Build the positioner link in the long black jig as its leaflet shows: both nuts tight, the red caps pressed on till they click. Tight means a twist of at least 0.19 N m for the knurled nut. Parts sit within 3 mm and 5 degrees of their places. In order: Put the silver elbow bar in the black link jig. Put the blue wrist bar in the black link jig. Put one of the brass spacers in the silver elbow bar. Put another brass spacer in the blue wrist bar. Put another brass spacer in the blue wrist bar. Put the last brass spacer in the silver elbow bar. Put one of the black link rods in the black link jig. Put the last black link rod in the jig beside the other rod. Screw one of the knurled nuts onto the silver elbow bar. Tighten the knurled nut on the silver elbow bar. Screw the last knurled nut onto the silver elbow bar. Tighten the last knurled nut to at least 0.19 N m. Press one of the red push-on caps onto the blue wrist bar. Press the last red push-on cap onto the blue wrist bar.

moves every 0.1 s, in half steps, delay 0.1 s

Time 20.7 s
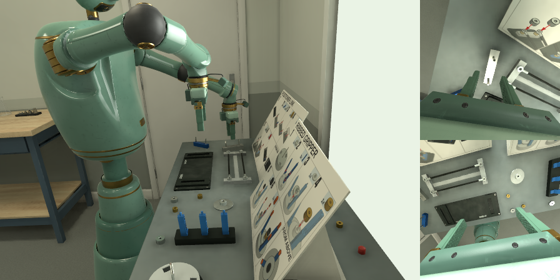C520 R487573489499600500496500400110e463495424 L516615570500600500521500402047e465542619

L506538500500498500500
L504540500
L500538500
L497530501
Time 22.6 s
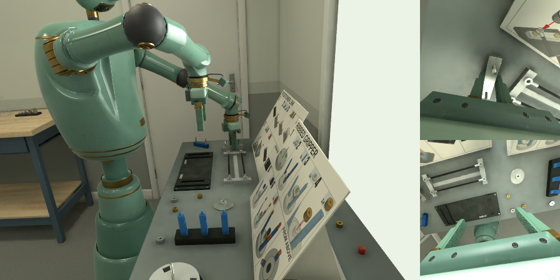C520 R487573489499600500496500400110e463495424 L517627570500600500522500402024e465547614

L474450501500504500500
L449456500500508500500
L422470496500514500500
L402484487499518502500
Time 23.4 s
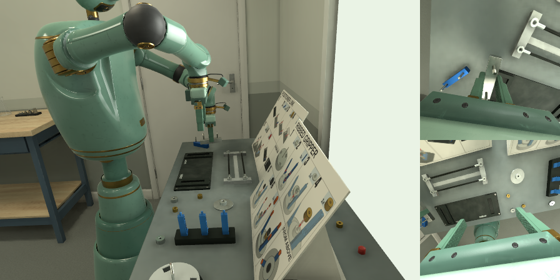C520 R487573489499600500496500400110e463495424 L490616565500600500505500400024e458544628

L440512456499512502500
L463516473500508500500
L483514487500504500500
L493508495
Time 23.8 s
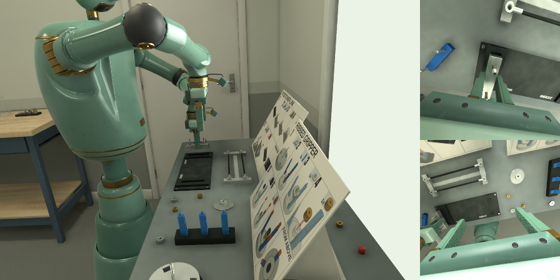C520 R487573488499600500496500400110e463495424 L476618555500600500496500400024e458548624

hold
hold
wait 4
L502500501
L504504501
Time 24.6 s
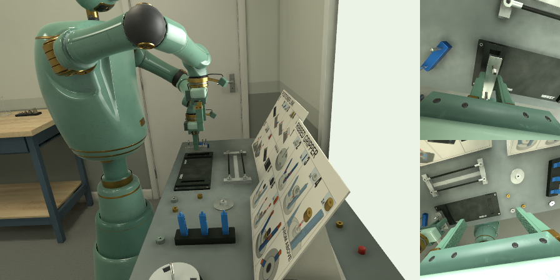C520 R487573489499600500496500400110e463495424 L476619555500600500495500400024e458549624

L504508500
L504508500
L504508500
L503508499
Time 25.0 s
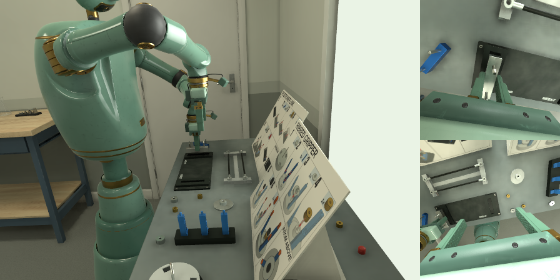C520 R487573489499600500496500400110e463495424 L477621555500600500495500400024e458549623

L500508500
L500510500
L500510500
L498510499
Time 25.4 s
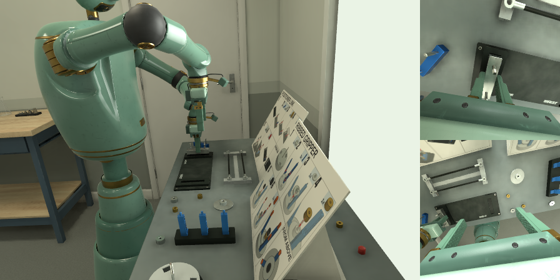C520 R487573489499600500496500400110e463495424 L477623555500600500495500400024e457551623

L497510501
L499510502
L499510502
L500508500
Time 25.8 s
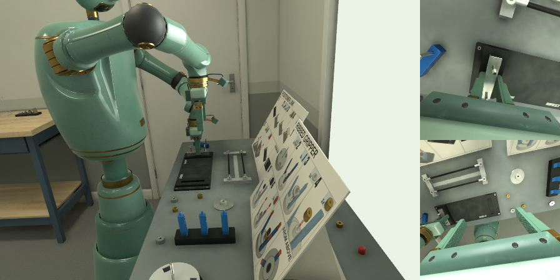C520 R487573488499600500496500400110e463495424 L477626555500600500495500400024e457552622

L500504500
L499504502
hold
hold
L500498500
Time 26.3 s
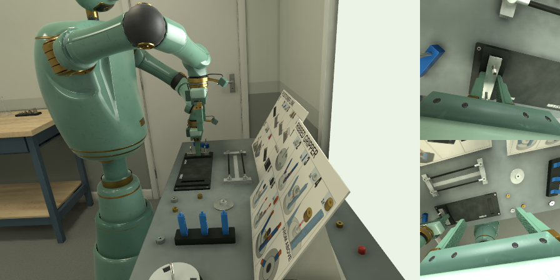C520 R487573488499600500496500400110e463495424 L477626555500600500495500400024e456552622

hold
hold
hold
L500500500500500500523
hold
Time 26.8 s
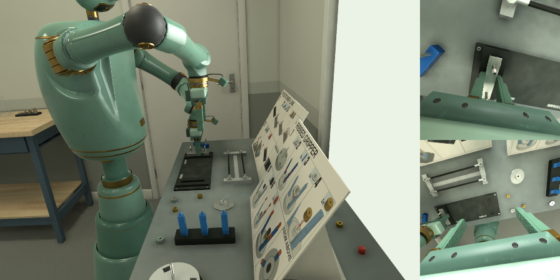C520 R487573488499600500496500400110e463495424 L477626555500600500495500400024e457552622

hold
hold
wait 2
R493504485500506500500 L500488500
R486508463500516500500 L499474502
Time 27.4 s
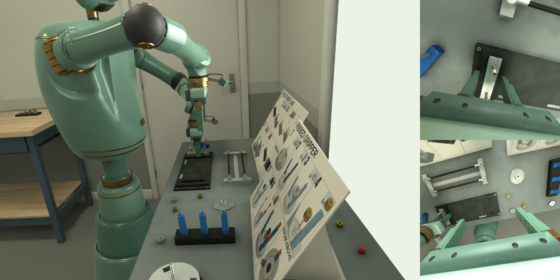C520 R487573488499600500495500400110e463495424 L477626555500600500495500400047e457552622

R478514434500528500500 L499450504500502500500
R468520409500538500500 L499424508500506500500
R460526389500544500500 L501408520500514500500
R458530379500550500500 L507404537502522501494
